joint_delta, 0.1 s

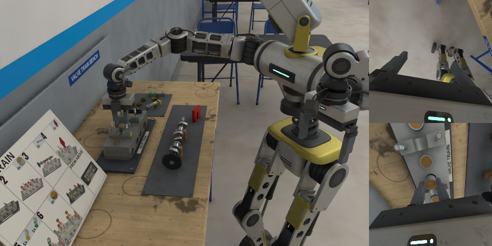R joints 101 43 -116 62 -74 77 -40, 555 -356 103, 0 0 -100, -82 57 0, 29. L joints 14 112 16 131 -54 97 -136, 257 311 292, 0 0 -100, 0 -100 0, 110. Torso joints 438. Base. Camera 833 748 745, -38 -77 -50, -89 46 -4

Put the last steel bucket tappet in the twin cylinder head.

R492500500501498492502492 B500500500
